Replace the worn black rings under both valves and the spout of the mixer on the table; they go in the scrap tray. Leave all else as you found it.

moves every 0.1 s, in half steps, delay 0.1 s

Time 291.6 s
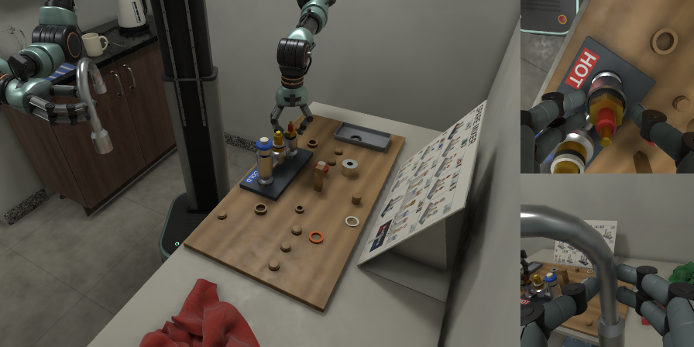C539 R409588409597517482481500402012t500485644i512515645m488514645e357588499 L516650481500600500600500498039t500529645i512472646m488472646e538577556

hold
Lt500498500i500501500m500501500
Lt500491496i500505498m500507497
Lt500476488i500517493m500519492
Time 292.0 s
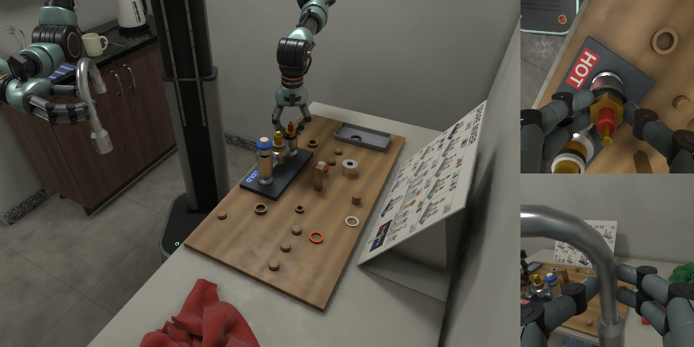C539 R409587409597517482481500402012t500485644i512515645m488514645e357588499 L516650481500600500600500498025t500521646i512479647m488478647e538577556

Lt500464478i500528487m500530486
hold
L498498502500498500500t500464478i500527487m500532485
L498498502500486498500t500465479
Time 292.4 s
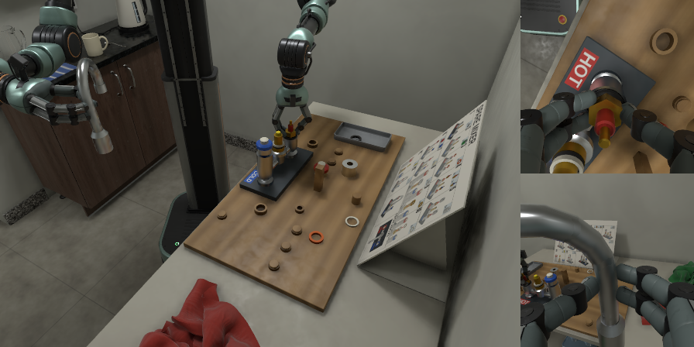C539 R409587409597517482481500402012t500485644i512515645m488514645e357588499 L516650481499600500600501498021t500518644i512482645m488479646e538577556

L496502503500472498500
L496502503500460500500
L497502505500452500500
L495504507500442500500
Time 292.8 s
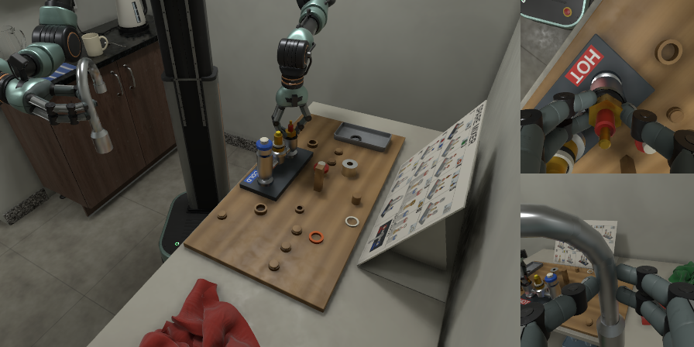C539 R409587409597517482481500402012t500485644i512515645m488514645e357588499 L516650481499600500597501523020t500518644i512482645m488479646e538578556

L493502507500434498500
L491502508500428498500
L491500506500432500500
L494500503500456500500t500466480i500523489
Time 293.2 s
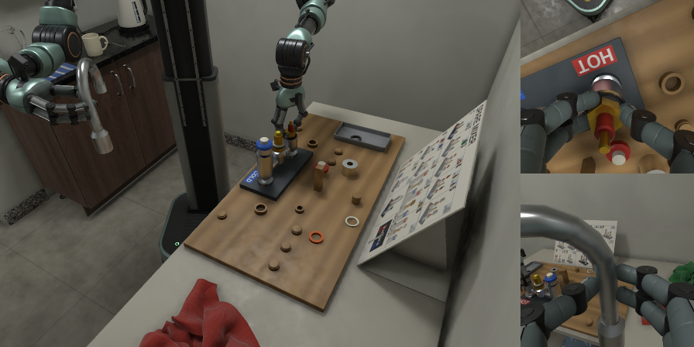C539 R409587410597517482481500402012t500485644i512515645m488514645e357588499 L514651482500600499576501565017t500517643i512487644m488480646e537578557

Li500519491m500532485
hold
hold
L498500500500462498500
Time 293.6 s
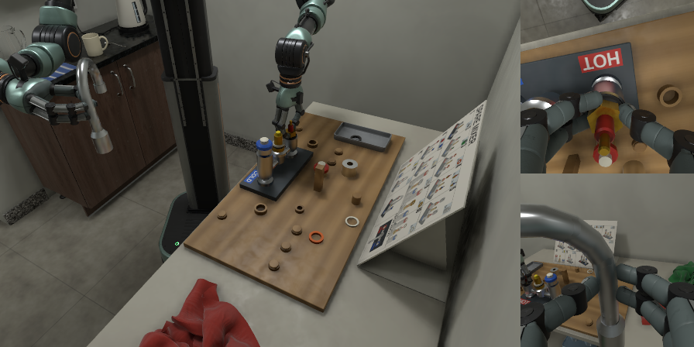C539 R409587409597517482481500402012t500485644i512515645m488514645e357588499 L514651482499600499571501571017t500517643i512488644m488480646e537578557

L496500499502422498500
L495500497502394500500
L497500494502382500500
L499498494500378500500
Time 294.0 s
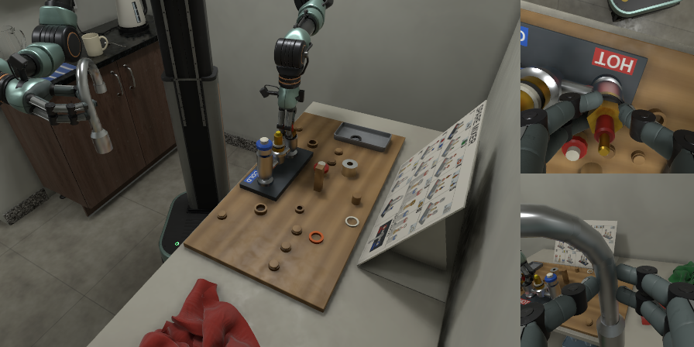C539 R409587409597517482481500402012t500485644i512515645m488514645e357588499 L514650481499600499511501599016t500517643i512488644m488480646e536579557

L501498494500378500500
L501498496502376500500
L503498495502380500500
L504498497502382500500m500533484
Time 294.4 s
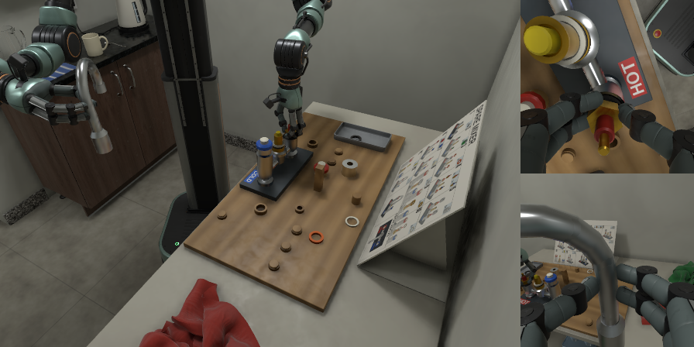C539 R409587409597517482481500402012t500485644i512515645m488514645e357588499 L514650479500600499430501572016t500517643i512488644m488479646e535580556

L506496499502382500500t500471485i500514494m500530487
L506496501500382500500t500473486i500512495m500528488
L506496501500382500500
L507496503500384502500i500513494m500529487
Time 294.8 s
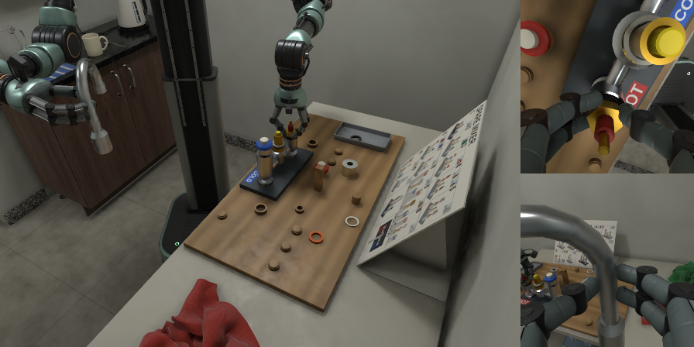C539 R409588409597517482481500402012t500485644i512515645m488514645e357588499 L515650479501600499400501495017t500517644i512488645m488479646e535580555

L507496505500384502500t500476489i500509496m500525490
L505496505500390502500t500475488i500510495m500526489
L503496506500400500500t500472485i500513494m500529487
L501496506500432500500t500470483i500515493m500531486
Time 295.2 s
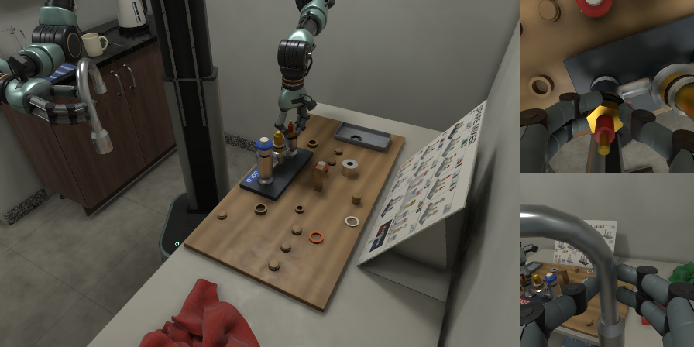C539 R409588409597517482481500402012t500485644i512515645m488514645e357588499 L516650479500600500433500426017t500517644i512487645m488479646e537578555

L499496504500470500500t500475488i500511496m500526489
hold
Lt500473487i500512495m500528488
Lt500478490i500509496m500523491
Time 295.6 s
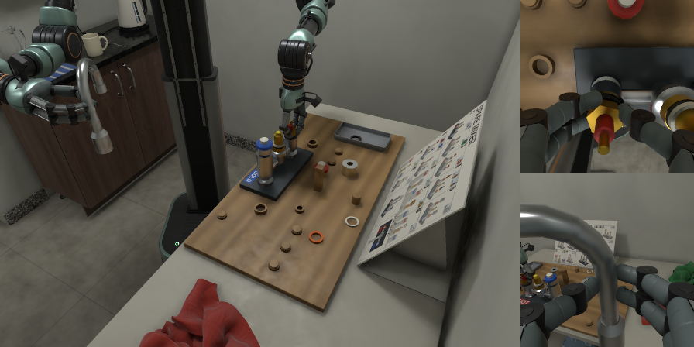C539 R409588409597517482481500402012t500485644i512515645m488514645e357588499 L517650479501600500443501418017t500517644i512487645m488479646e537579555

Lt500490496i500504498m500511496
L499496504500504502500t500501500i500499500m500500501
L498496502500506502500t500502500i500498500m500499500
L498496502500508500500t500503500i500497500m500497500
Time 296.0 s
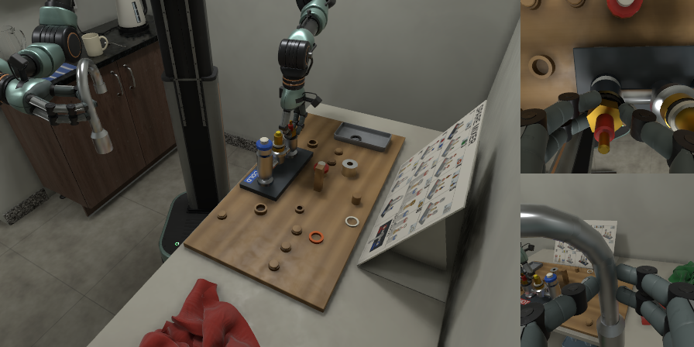C539 R409588409597517482481500402012t500485644i512515645m488514645e357588499 L516650479500600500441500419021t500520644i512486645m488478647e538578555

L496498503498528500500t500503499i500496500m500496499
L496498503498556500500t500508500i500489501m500492500
L494498503500582500500t500508501i500489501m500494500
L494498503500602498500i500490501m500497500
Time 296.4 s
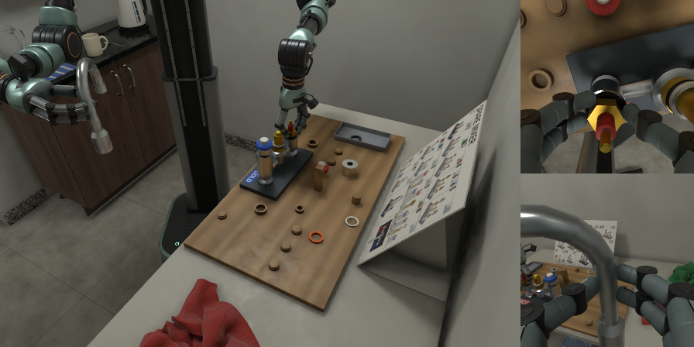C539 R409587409597517482481500402012t500485644i512515645m488514645e357588499 L516650479500600500422500438031t500525644i512480645m488473646e538578555

L494498503500616500500
L494496503500618500500m500501500
L495496505500618500500
L495498507500618500500t500501500
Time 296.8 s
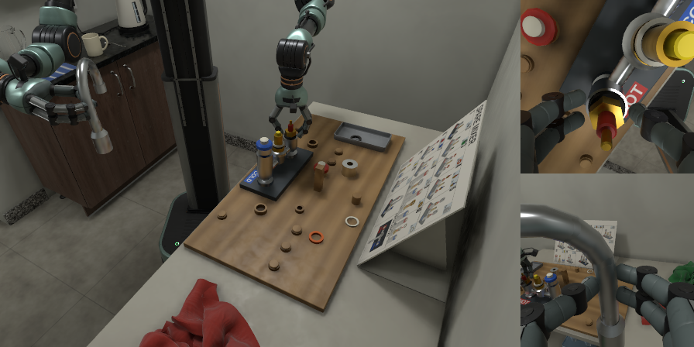C539 R409588409597517482481500402012t500485644i512515645m488514645e357588499 L515650479500600500403500525040t500529645i512472646m488471646e536579555

L497498507500618500500
L499498506500618500500
L499498506500618500500
L499498506500618500500
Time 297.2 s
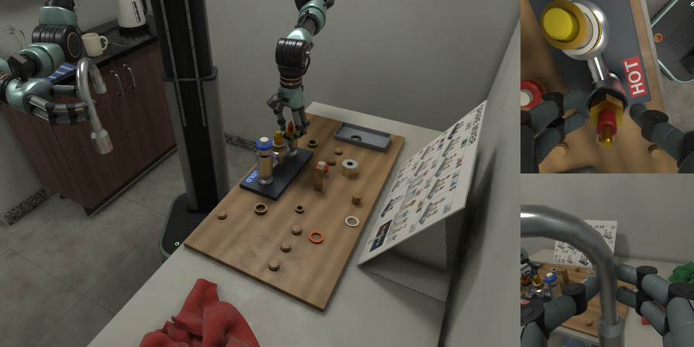C539 R409587409597517482481500402012t500485644i512515645m488514645e357588499 L515650480500600500455500589041t500530645i512472646m488472646e537579556

L501498506500618500500
L503498506500616500500
L503498504500618500500
L500498502500618500500
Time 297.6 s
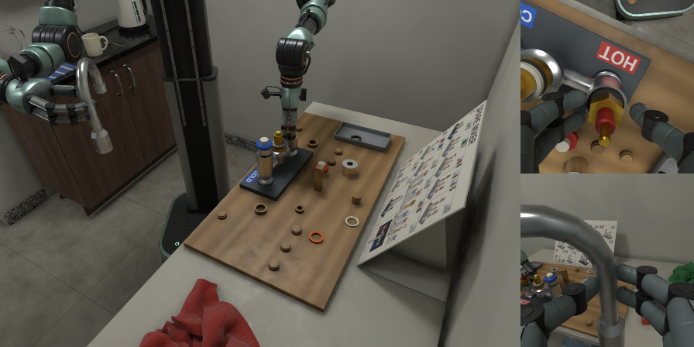C539 R409587409597517482481500402012t500485644i512515645m488514645e357588499 L515650481500600500527500596041t500530645i512472646m488472646e538578556

L500498502500618500500
L502498502500616500500
L502498502500618500500
L500498500500618500500
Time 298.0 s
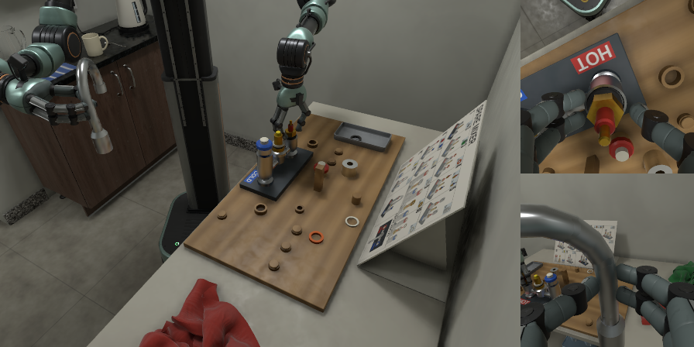C539 R409588409597517482481500402012t500485644i512515645m488514645e357588499 L516650481500600500591500542041t500530645i512472646m488472646e538577556

L500496500498616500500
L498496500498618500500
L498498502500610500500
L498498500500598500500
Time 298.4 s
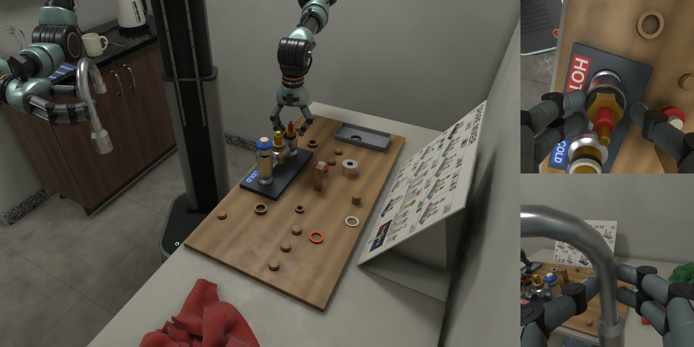C539 R409587409597517482481500402012t500485644i512515645m488514645e357588499 L516650480500600500588500452041t500530645i512472646m488472646e538577556

L498498500500564498500
L498498502500530498500
hold
hold
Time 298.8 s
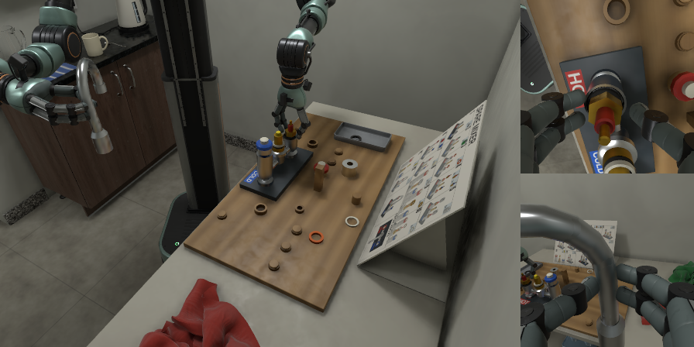C539 R409588409597517482481500402012t500485644i512515645m488514645e357588499 L516650480500600500570500429041t500530645i512472646m488472646e538578556

L498498502500496500500t500499500i500501500m500501500
L498498502500494500500t500491500i500509500m500509500
L498498502500494500500t500489500i500511500m500511500
L498498502500494500500t500497500i500502500m500502500
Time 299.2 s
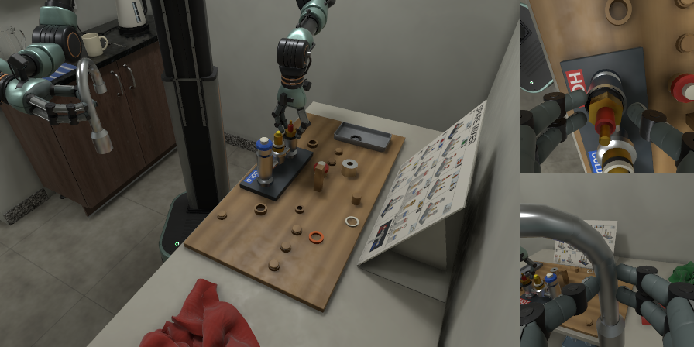C539 R409587409597517482481500402012t500485644i512515645m488514645e357588499 L516650480500600500572500431033t500526645i512476646m488475646e537578556

L500498502500494500500t500486495i500510497m500511497
L500498502498490500500t500474487i500520492m500521492
L500498502498468500500t500464479i500529487m500530487
L501496504500440500500t500467480
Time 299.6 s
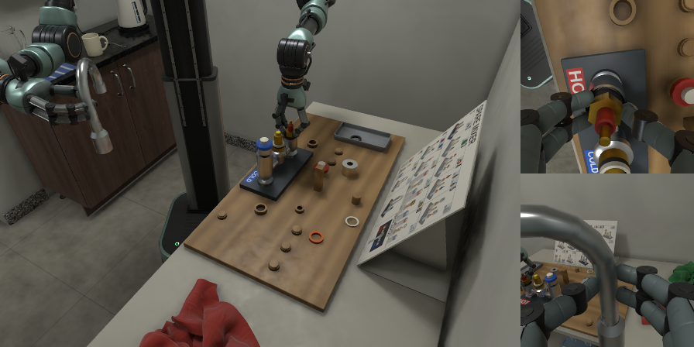C539 R409588409597517482481500402012t500485644i512515645m488514645e357588499 L516650480500600500577500436022t500519644i512480646m488480646e538578556

L501496504500412500500t500466480i500530487m500529487
L499496504500394500500i500530486
L499494506500386500500
L499496506500382500500
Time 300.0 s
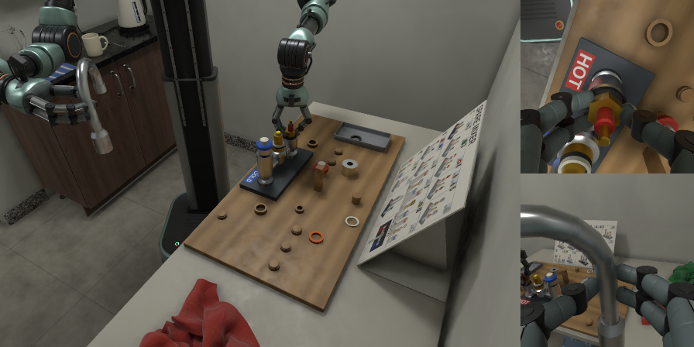C539 R409588409597517482481500402012t500485644i512515645m488514645e357588499 L516650480499600500600501497021t500518644i512480646m488481646e538577556

L499496504500382498500
L499494504502380498500
L497496505500382500500
L497496505500382500500
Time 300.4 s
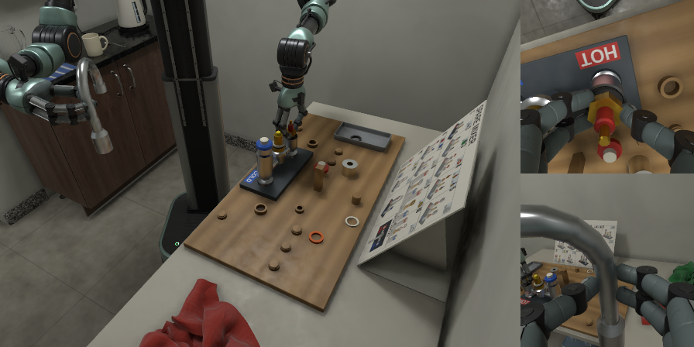C539 R409588409597517482481500402012t500485644i512515645m488514645e357588499 L516650481500600500560500580020t500518644i512480646m488481646e538577556

L497494505500382500500
L497496505502384500500
L496496503502384500500
L496496503500382500500
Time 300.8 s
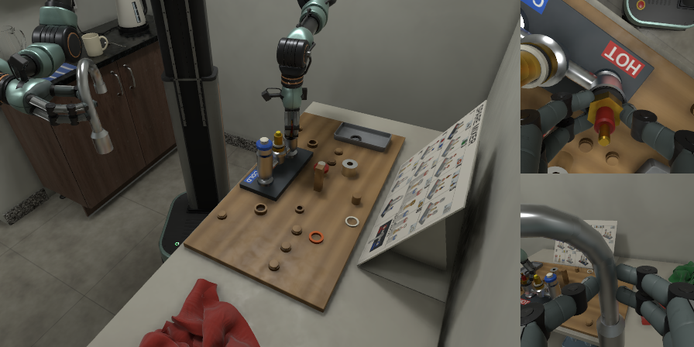C539 R409588409597517482481500402012t500485644i512515645m488514645e357588499 L515650481500600500490500599020t500518643i512480646m488481646e538577556

L496496503500382500500
L498496502500384500500
L498496500500382502500
L498496500500382502500t500471485i500526489m500524489
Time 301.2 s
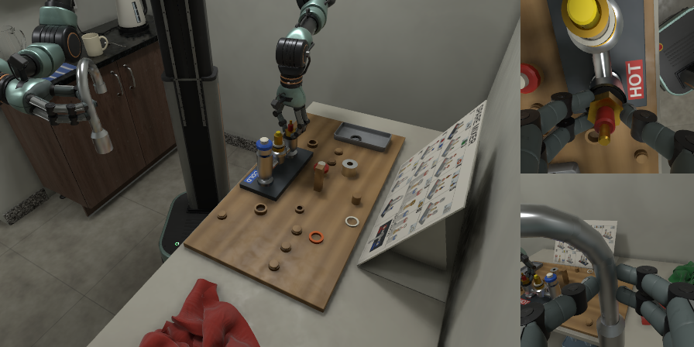C539 R409588409597517482481500402012t500485644i512515645m488514645e357588499 L515650481500600499412500548020t500518644i512480646m488481646e538578557

L498496500500384500500t500476489i500522492m500520492
L498496500500382500500
L500496500500382502500t500476489
L500496500500384502500
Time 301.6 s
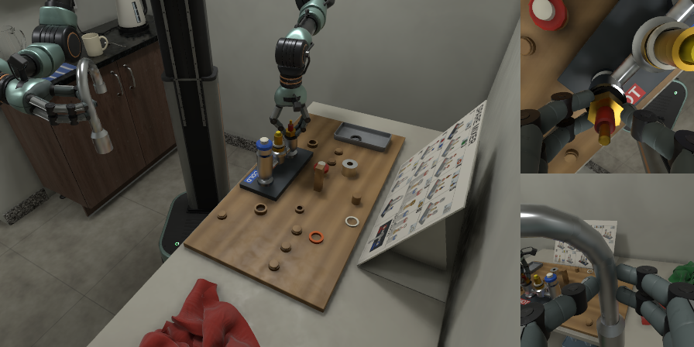C539 R409588409597517482481500402012t500485644i512515645m488514645e357588499 L515650480500600500406500465021t500519644i512480646m488482646e537578556

L500496500500396500500m500519492
L500496500500412500500
L500496502500446500500
hold
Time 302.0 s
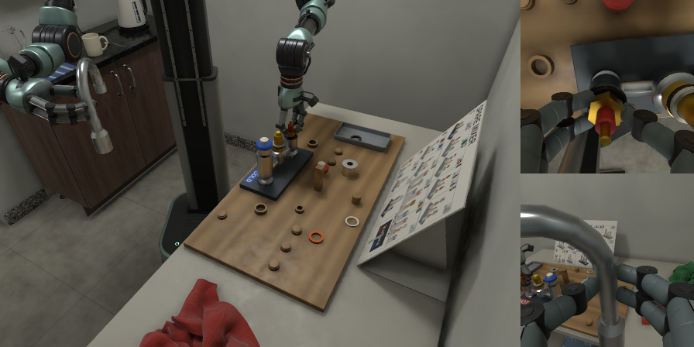C539 R409587409597517482481500402012t500485644i512515645m488514645e357588499 L515650480500600500441500419021t500519644i512481646m488482646e537578556

Lt500474487i500523490m500521491
hold
Lt500478491i500519493m500517494
Lt500492497i500507498m500506498
L500496502500504500500t500501500i500499500m500499500
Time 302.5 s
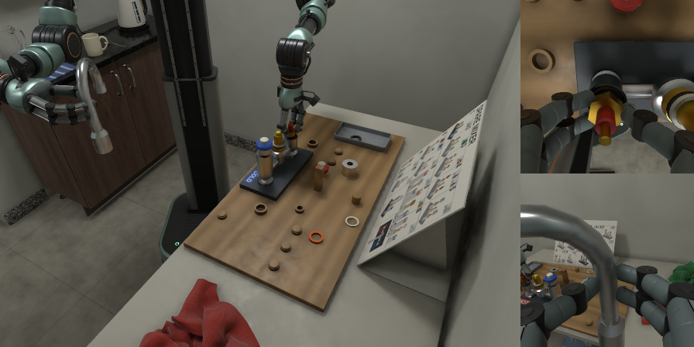C539 R409587409597517482481500402012t500485644i512515645m488514645e357588499 L515650480500600500444500417021t500519644i512481646m488482646e537578556

L500496502500506500500t500502500i500498500m500498500
L498498502498512500500t500503500i500497500m500497500
L498498502498536500500t500503500i500496500m500496500
L500498502500564500500t500507500i500493500m500492500
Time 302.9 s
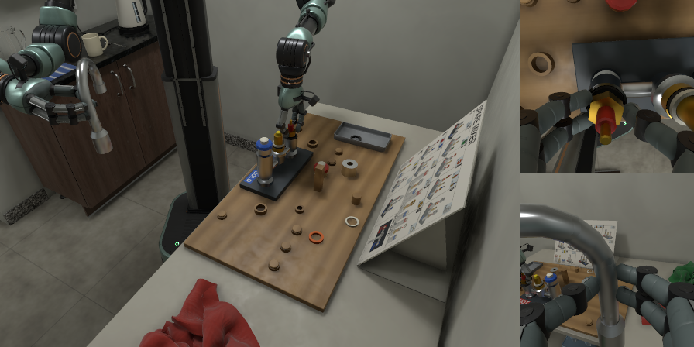C539 R409587409597517482481500402012t500485644i512515645m488514645e357588499 L515650480500600500433499425028t500523644i512477646m488478646e538578556

L498498502500592500500t500506501m500491500
L499498504500608500500i500496500m500495500
L499498504500618500500
L499498504500618500500t500501500
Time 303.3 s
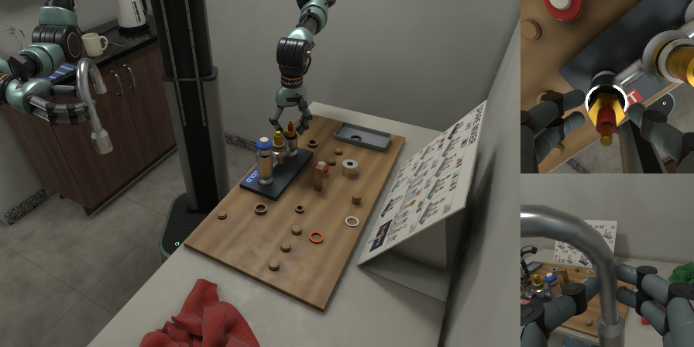C539 R409588409597517482481500402012t500485644i512515645m488514645e357588499 L515650480500600500401500490040t500529645i512472646m488471646e538578556

L499498504498618500500
L499498504498618500500
L501496504500618500500
L500496502500616498500
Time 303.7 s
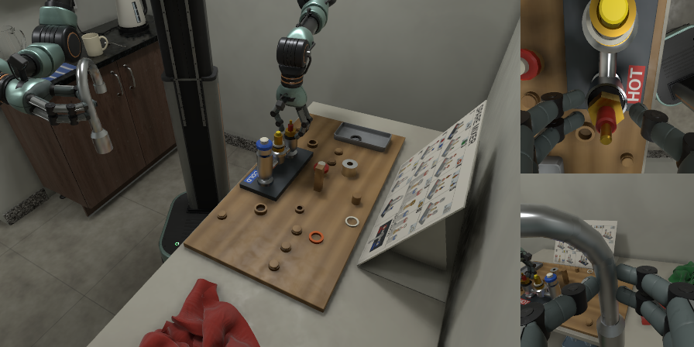C539 R409587409597517482481500402012t500485644i512515645m488514645e357588499 L515650481499600500420500561041t500529645i512471646m488471646e538577556

L500498502500618498500
L500498502500618500500
L500498502500618500500
L500498502500618500500
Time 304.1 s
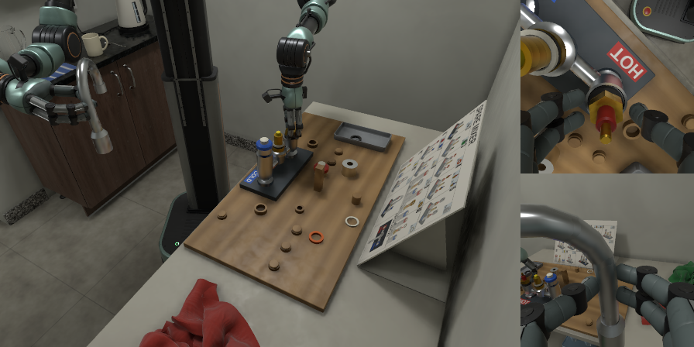C539 R409588409597517482481500402012t500485644i512515645m488514645e357588499 L516650481500600500504500600041t500529645i512471646m488471646e538577556

L500498502500618500500
L500498502500618500500
L500498502500618500500
L498498502500618500500
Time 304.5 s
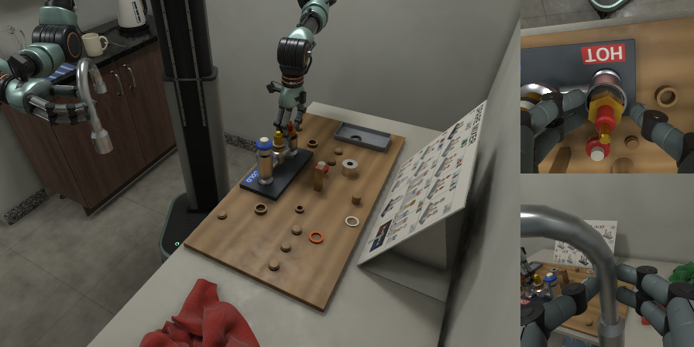C539 R409588409597517482481500402012t500485644i512515645m488514645e357588499 L516650481500600500572500570041t500529645i512471646m488471646e538577556

L498496500500616500500
L498496500500618500500
L498498500498620500500
L498498502498620500500
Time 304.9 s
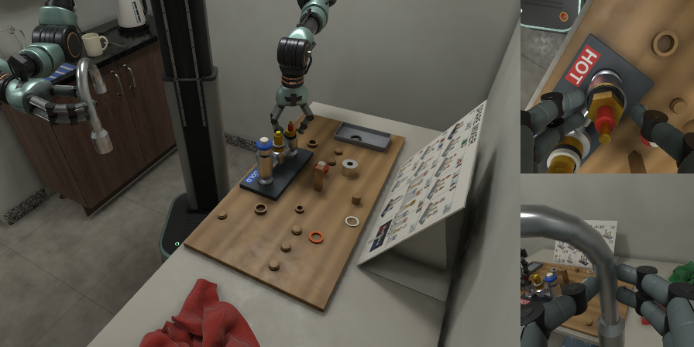C539 R409588409597517482481500402012t500485644i512515645m488514645e357588499 L516649480500600500600500493041t500529645i512471646m488471646e538577556

L498498502500620500500
L498498502500618498500
L498498502500606500500
L498498502500588500500
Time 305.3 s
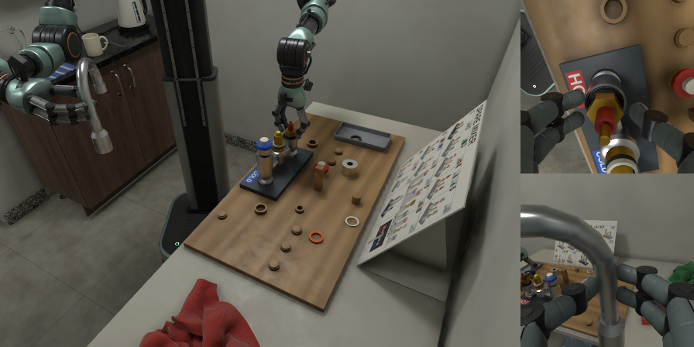C539 R409587409597517482481500402012t500485644i512515645m488514645e357588499 L516650480500600500553500415041t500529645i512471646m488471646e538578556

L498498502500554500500
hold
hold
hold
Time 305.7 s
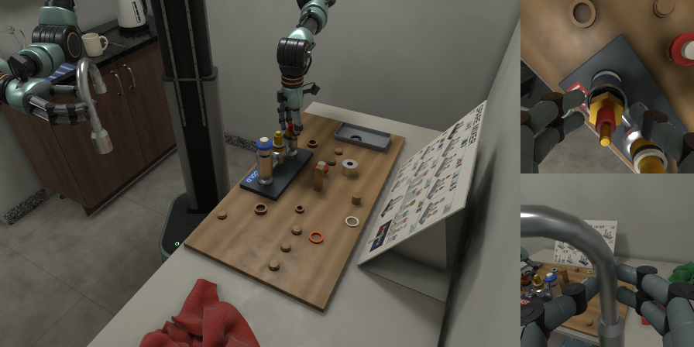C539 R409587409597517482481500402012t500485644i512515645m488514645e357588499 L516650480500600500532500405041t500529645i512471646m488471646e538578556

L498498502500498500500t500492500i500508500m500508500
L498498502500496500500t500489500i500511500m500511500
L500498502498494500500t500489500i500511500m500511500
L500498502498492500500t500491497i500507498m500507498
L500498502500494498500t500479491i500516494m500516494
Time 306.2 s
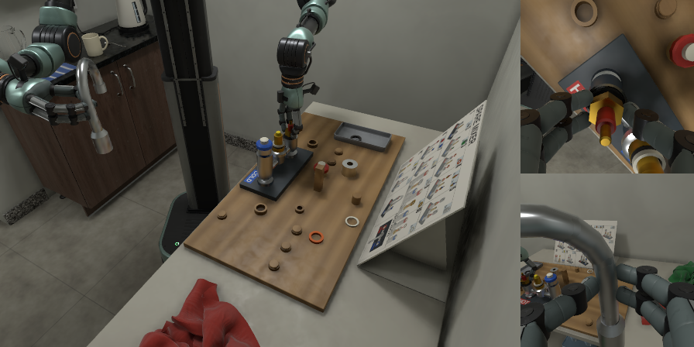C539 R409587409597517482481500402012t500485644i512515645m488514645e357588499 L515650480500600500536500407025t500521646i512479647m488479647e538577556

L500498502500490498500t500467481i500526488m500526488
L500496502500468500500t500466479i500527487m500528487
L501496504500440500500t500465479i500530486m500529487
L501496504500412500500
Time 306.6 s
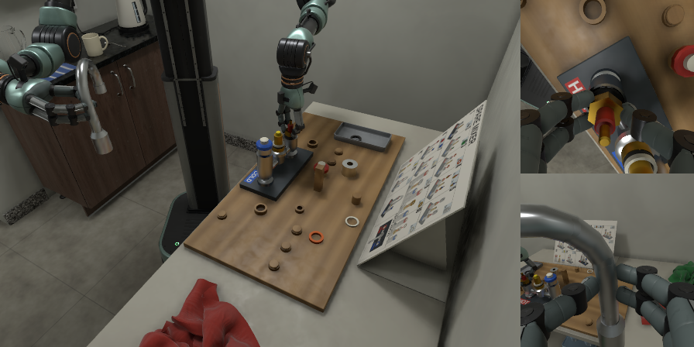C539 R409588409597517482481500402012t500485644i512515645m488514645e357588499 L516650480500600500550500414021t500518644i512480646m488481645e538578556

L501494506500392500500i500531486
L501494506500386500500
L499496506500382500500
L499494506500382500500
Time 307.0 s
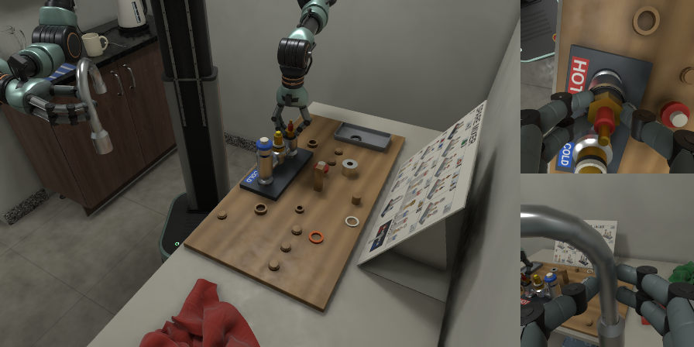C539 R409588409597517482481500402012t500485644i512515645m488514645e357588499 L516650480499600500596501473020t500518644i512480646m488481645e538577556

L499494506500380500500
L499496504500382500500
L499496504500380498500
L497494505500382498500
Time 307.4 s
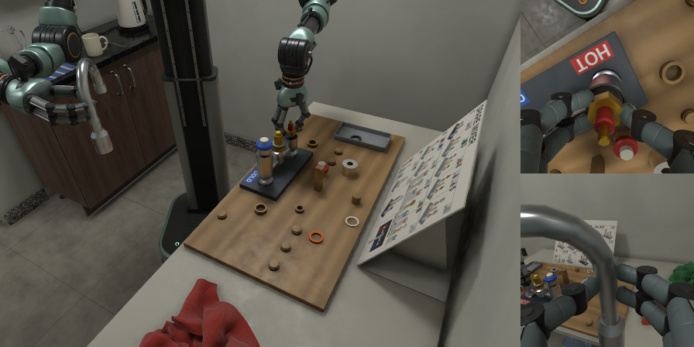C539 R409587409597517482481500402012t500485644i512515645m488514645e357588499 L516650481500600500577501564020t500518644i512480646m488482645e539577556

L497494505500382500500t500470484i500527488m500523490
L499496504500382500500t500475488i500522491m500519493
L498496502500382500500t500476488
L496494503500380500500t500474487i500524490m500520492
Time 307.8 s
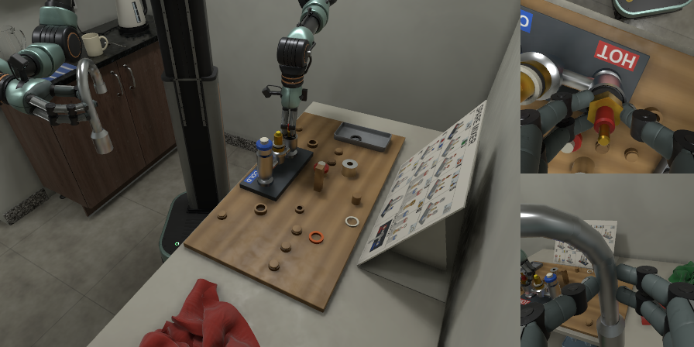C539 R409588409597517482481500402012t500485644i512515645m488514645e357588499 L516650481500600499513501599020t500518644i512480646m488482646e539577556

L498496502500382500500
L498496502500380500500t500475489i500522492m500519493
L498496502500380500500i500522491
Ri500471485m500471485 L498496500500380500500t500472486i500525490m500521492
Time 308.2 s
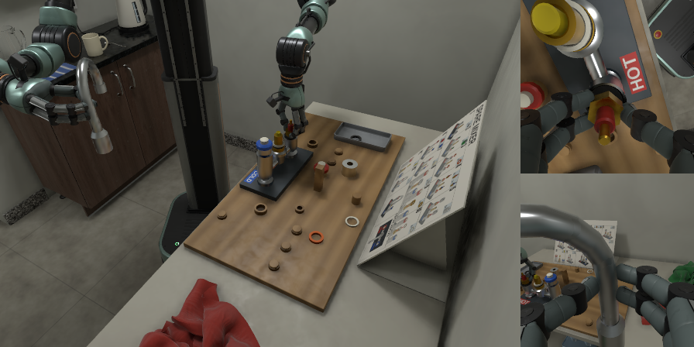C539 R409588409597517482481500402012t500485644i512515645m488514645e357588499 L515650481500600499433501575021t500519644i512480646m488482646e538577556

L498496500500382500500i500524490
L500496500500384500500t500476489i500521492m500517494
L500496500500382500500i500520492
L500496502500382500500t500475488i500521492m500518493
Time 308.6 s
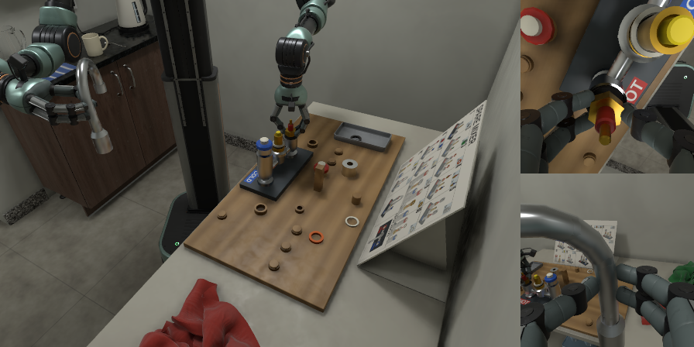C539 R409587409597517482481500402012t500485644i512515645m488514645e357588499 L515650480500600500401500488021t500519645i512480646m488482646e537578556

L500496502498384500500t500472486i500523490m500520492
L502496502498394500500t500470484i500526489m500522490
L502496502500408500500t500469483i500527488m500523490
L500496502500446500500
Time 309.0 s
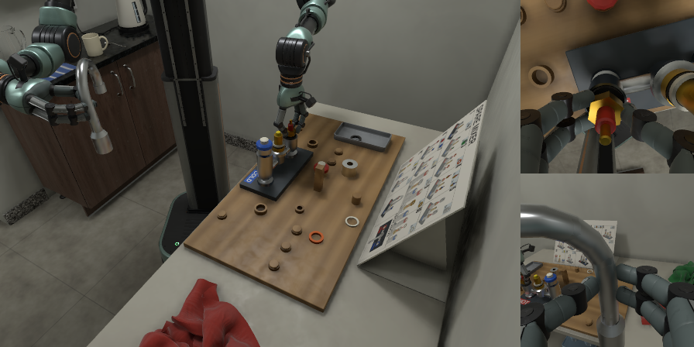C539 R409588409597517482481500402012t500485644i512515645m488514645e357588499 L515649480500600500437500423020t500519645i512481646m488482646e538578556

Li500526488
hold
L501496504500500500500
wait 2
L501496504500504500500t500476488i500520492m500517493
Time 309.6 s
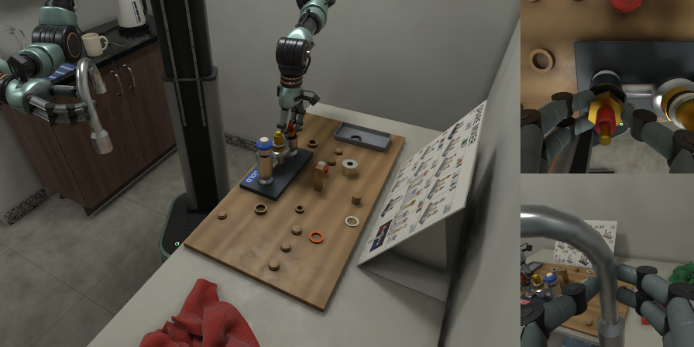C539 R409588409597517482481500402012t500485644i512515645m488514645e357588499 L515650480500600500444500417020t500519645i512481646m488482646e538578556

L501496504500506500500t500492497i500507498m500506498
L500496502500506500500t500501500i500499500m500499500
L500496502500512500500t500502500i500498500m500498500
L500496502498536500500t500502500i500497500m500497500
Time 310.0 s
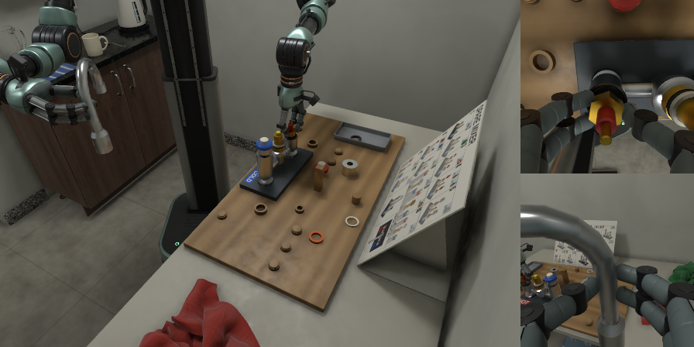C539 R409587409597517482481500402012t500485644i512515645m488514645e357588499 L515649480500600500442500419023t500521645i512480646m488481646e538578556

L500498502498566498500t500503500i500496500m500496500
L500498502500592498500t500507500i500493500m500492500
L499498504500608500500t500508500i500495500m500492500
L499498504500616500500t500505500i500496500m500495500
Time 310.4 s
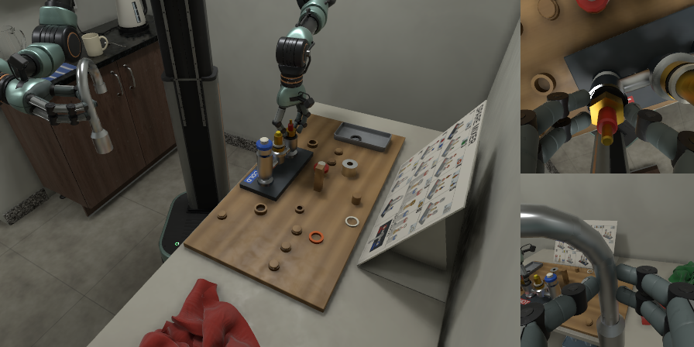C539 R409588409597517482481500402012t500485644i512515645m488514645e357588499 L515649480501600500413500450031t500525645i512475646m488477646e538578556

L499498504500618500500
L498498502500616500500
L498498502500618500500
L500498502500618500500
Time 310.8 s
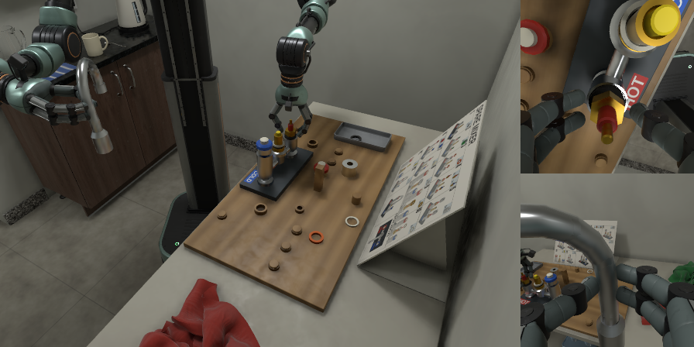C539 R409587409597517482481500402012t500485644i512515645m488514645e357588499 L515649481500600500405500533041t500530645i512472646m488472646e538577556

L500496502500618500500
L500496502500616500500
L499498504500616500500
L499498504500620500500
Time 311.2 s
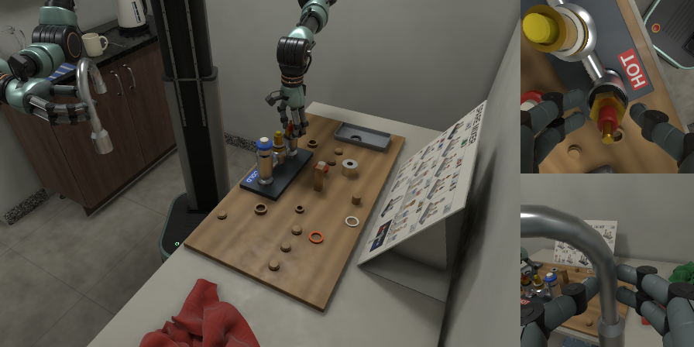C539 R409588409597517482481500402012t500485644i512515645m488514645e357588499 L516649480500600500462500592041t500530645i512472646m488472646e539577556

L500498502498620500500
L500498502498618500500
L498498502500618498500
L498498502500618498500
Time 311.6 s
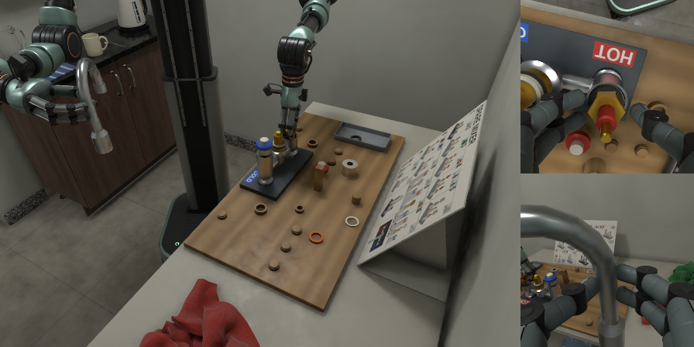C539 R409587409597517482481500402012t500485644i512515645m488514645e357588499 L516649480499600499545501589041t500530645i512472646m488472646e539576556

L498498502500618500500
L500498502500616500500
L500498500500618500500
L498498500500618498500
